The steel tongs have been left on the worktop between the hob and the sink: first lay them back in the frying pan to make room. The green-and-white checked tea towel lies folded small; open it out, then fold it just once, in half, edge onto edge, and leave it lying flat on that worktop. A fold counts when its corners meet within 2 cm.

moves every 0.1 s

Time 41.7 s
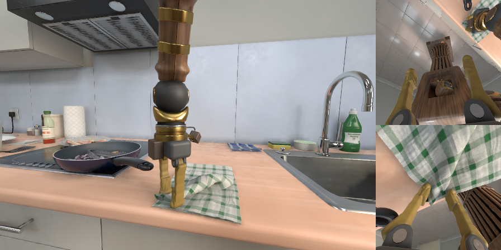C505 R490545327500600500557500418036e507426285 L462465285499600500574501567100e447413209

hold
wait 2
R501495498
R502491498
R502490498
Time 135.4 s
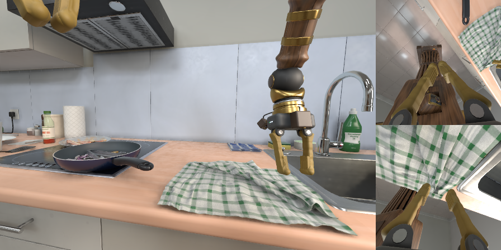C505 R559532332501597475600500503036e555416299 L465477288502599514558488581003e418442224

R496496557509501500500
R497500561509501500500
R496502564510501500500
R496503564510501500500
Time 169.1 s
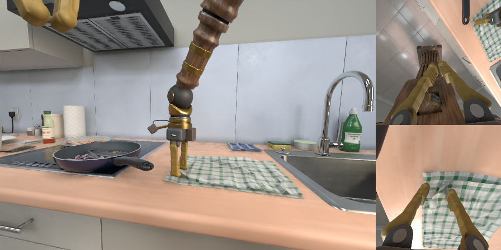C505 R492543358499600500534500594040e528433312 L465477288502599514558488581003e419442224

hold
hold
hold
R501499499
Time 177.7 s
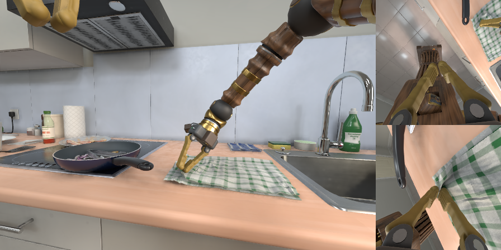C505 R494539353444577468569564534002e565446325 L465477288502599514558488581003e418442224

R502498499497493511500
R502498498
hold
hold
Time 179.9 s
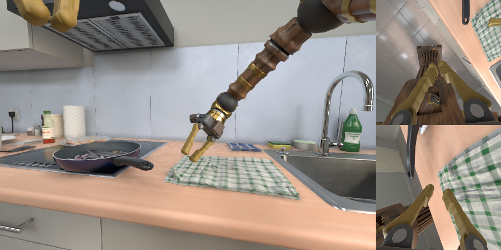C505 R498531357445575464563566542022e568444324 L465477288502599513558488581003e418442224

R491507501516492480500
R490508501518491477500
R490509501519490476500
R490509501519490476500
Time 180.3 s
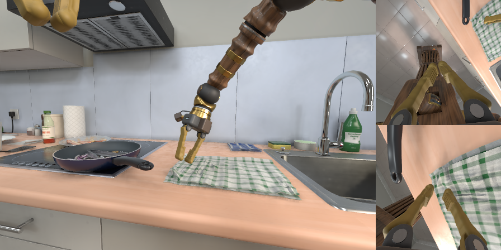C505 R495534358470592477571538559022e550435319 L465477288502599513558488581003e419442224

R491508502519490478500
R492506502517491480500
R494504501514493484500
R496502500509495489500
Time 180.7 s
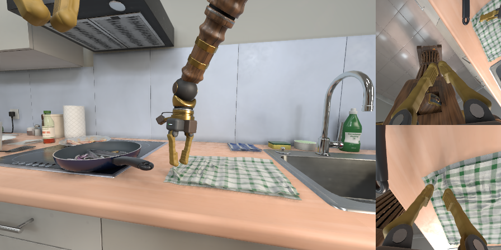C505 R491537359495600495569507572022e529431311 L465477288502599513558488581003e419442224

R498501500505497494500
hold
hold
hold
R502502499
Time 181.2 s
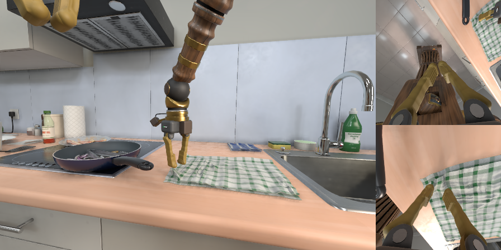C505 R490538359500600499567500574022e525431308 L465477288502599513558488581003e419442224

R503507500501500500500
R504513501
R505516502
R504515502
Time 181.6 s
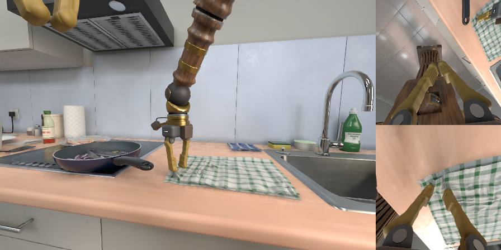C505 R491542360501600500567500574022e524433310 L465477288502599514558488581003e419442224

R504512501
R503509500
R503506500
R502503500
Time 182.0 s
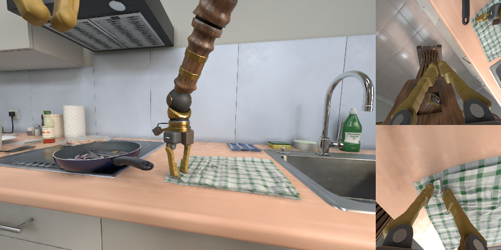C505 R492546360500600500567500574022e524436312 L465477288502599514558488581003e419442224

hold
hold
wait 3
R501501498500500501500
hold
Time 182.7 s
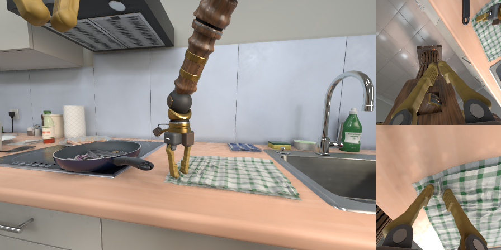C505 R492546361500600500567500574022e524436312 L465477288502599514557488581003e419442224

R501501498499501501500
hold
R502501499
R502501499500500500500
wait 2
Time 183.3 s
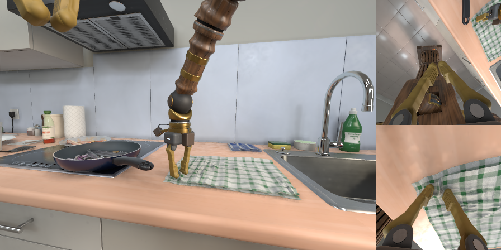C505 R492546361499600499568501574022e524436313 L465477288502599514558488581003e419442224

R500501493500500500523
R498501488
R498501488
hold
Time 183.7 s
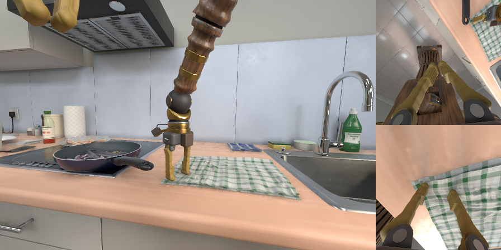C505 R491546358499600500568501574044e524435312 L465477288502599514557488581003e419442224

hold
hold
hold
R501499498
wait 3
R501499498
hold
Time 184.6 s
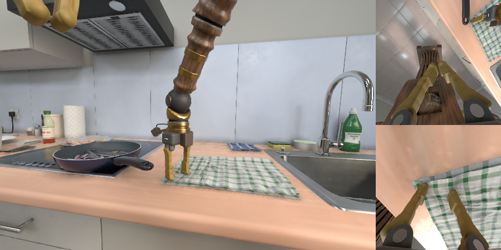C505 R491546358499600499568501574045e524435311 L465477288502599513558488581003e419442224

hold
hold
R502499499500500500509
hold
hold
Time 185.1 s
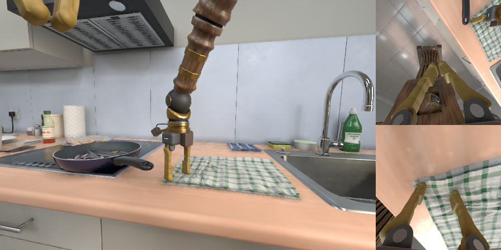C505 R491546358499600499568501574054e524435311 L465477288502599514558488581003e419442224

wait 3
R501497498
R500491500
R499482504
R498474509
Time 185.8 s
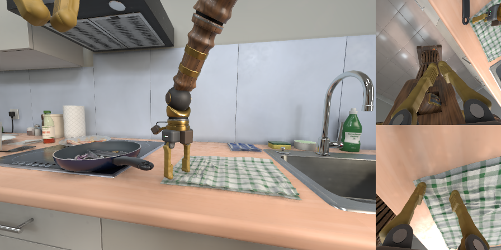C505 R491543358499600499568501574054e524434310 L465477288502599513558488581003e419442224

R496469514
R496471515
R496476512
R498484507
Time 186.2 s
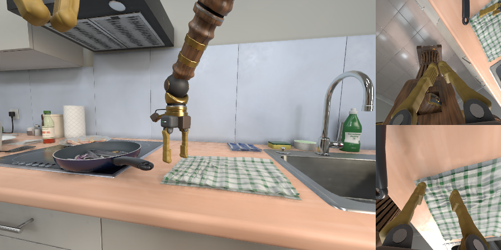C505 R489534363499600499568501574054e526432310 L465477288502599514558488581003e419442224

hold
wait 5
R501500498
hold
hold
